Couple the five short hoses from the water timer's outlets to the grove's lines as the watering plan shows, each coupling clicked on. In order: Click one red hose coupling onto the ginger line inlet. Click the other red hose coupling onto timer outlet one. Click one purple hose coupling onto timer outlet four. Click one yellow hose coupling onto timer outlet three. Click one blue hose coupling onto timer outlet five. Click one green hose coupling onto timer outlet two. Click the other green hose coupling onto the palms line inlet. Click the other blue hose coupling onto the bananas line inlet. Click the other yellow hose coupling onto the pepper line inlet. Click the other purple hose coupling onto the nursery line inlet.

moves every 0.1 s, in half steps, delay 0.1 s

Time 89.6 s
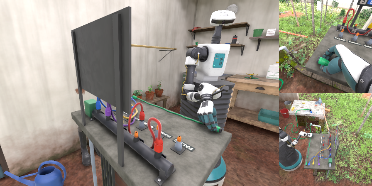C516 R596584393530586459428492431025t515528624i524568626m507568626r490540566l478539560e601576504

Rm500494500
Rt501510497i499493498m499496498r500500499l501500499
Rt502525492i498486496m499490495r500500497l501500497
Rt504536485i497481493m499485492
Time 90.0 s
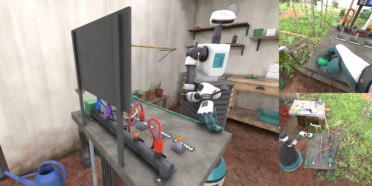C516 R596584393530586459428492431023t515527624i524566626m507565626r490540566l479539560e601576504

Rt505536485i497480493m499484493r500500497l501500497
Rt505534485r500500497
Rr500500497l500500498
Rr500500497l500500498
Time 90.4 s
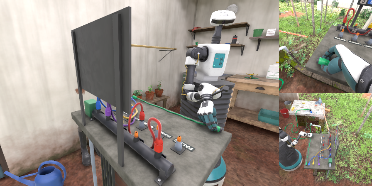C516 R597584393530586459428492431019t514531624i524565626m507564624r490540562l479539556e601576504

Rr500500497l500500498
R503496501
R501474504i497479492r500501498l500501498
R496448508t505530487i497481493m499486494
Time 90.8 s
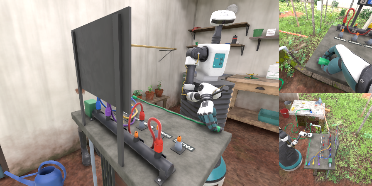C516 R597584393530586459428493431019t514531624i524565626m507564625r491540559l479539554e601576504

R484426519t505524491i498484495m499489496r499501498l500501498
R474424529
R481448524r499501499l500501499
R493478511m500490496r500502499
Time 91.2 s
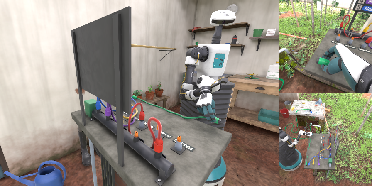C516 R594572396530586459428493431019t514531624i524565626m506564625r490541557l479541551e595575502

hold
hold
R503496501
R497494499501498502500
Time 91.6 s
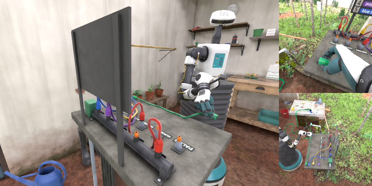C516 R593569398530586460428493431019t514531624i525565626m506564625r490543556l478541551e593574502

R474478488505494513500
R452460473510492526500
R441448467513490534500t505526490i497483494m500489495
R438448466513488536500t505524491m500490496
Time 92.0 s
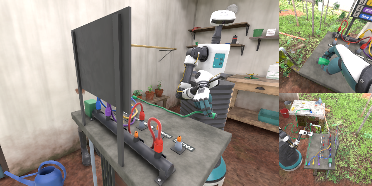C516 R587566395524590463431489428019t514531624i525565626m506564625r490543556l478541551e588572496

R439450467511486536500
R441452467511488536500t505526490m499489496
R439454467511488536500t505529488i497481493m499488495
R439458467511488536500t505532486i496479493m499486494
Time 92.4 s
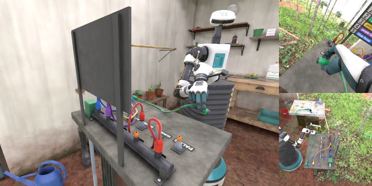C516 R573557388502596473442479421019t515531624i525565626m507564625r490543556l478541551e580565483

R436464466511488536500t506534485i496478492
R434468465511488536500
R432472466511488536500
R434478465511488536500
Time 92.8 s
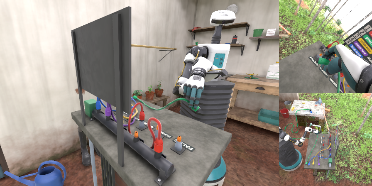C516 R558550381480596481456474414018t515531624i524565626m506563625r490543556l478541551e576558474

R431482464511488536500
R429486465511488536500
R427492465511486536500
R429496465511486536500
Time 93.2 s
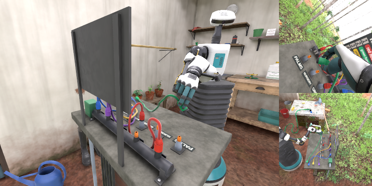C516 R543546373457590487471472408018t515531624i525565626m506563625r490543556l478541551e573552468

R427498463511488536500
R427498463511488536500
R427498463511488536500
R427500463511486536500
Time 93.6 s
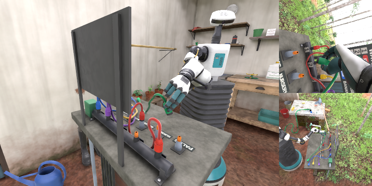C516 R526546365437577490486476404018t515531624i525565626m506563625r490543556l478541551e572547464

R427502465511486536500
R425506466511488536500
R436518473509490531500
R449530483507490523500
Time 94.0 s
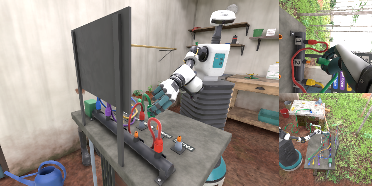C516 R510547357421560490500483401018t515531624i525565626m506563625r490543556l478541551e572541458

R460542491504492518500
R469544497503494514500
R485528501
R497508503499498503500t503529488i497482494
